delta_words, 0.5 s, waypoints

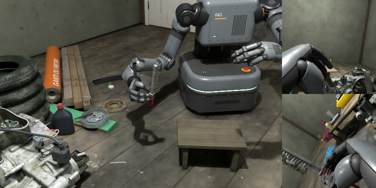R 15 527 934, 78 0 -62, -61 15 -78, 11, tips 17 32 123, 25 60 124, 6 60 124, -14 42 56. L 321 335 820, -82 50 26, 52 48 71, 44, tips 16 -16 124, 26 -77 124, 6 -77 125, -13 -40 67. Camera 859, -2 49 87, 100 4 0

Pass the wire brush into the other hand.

R right 58 up 56 near 33 tipnear 17 ccw 14 tipright 4 close 11t506538480i498480491m500480489r500500500 L left 34 down 29 away 8 tipaway 4 ccw 6 tipleft 6t500500500i500500500m500500500r500500500
